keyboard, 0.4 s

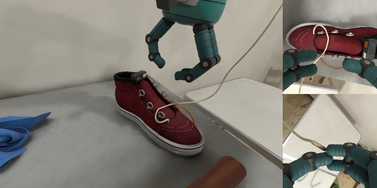R 343 -112 336, 15 86 48, 33 -50 80, 0, tips 0 -5 129, 12 3 130, -12 3 130. L 57 87 237, -14 98 13, -70 -19 69, 34, tips 0 26 130, 12 -25 130, -12 -25 131. Base. Head -12 30. Camera 1061, 0 50 86, 100 0 0

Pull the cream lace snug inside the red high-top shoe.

L> a47 r10 w43 i3 q3 l6 x1
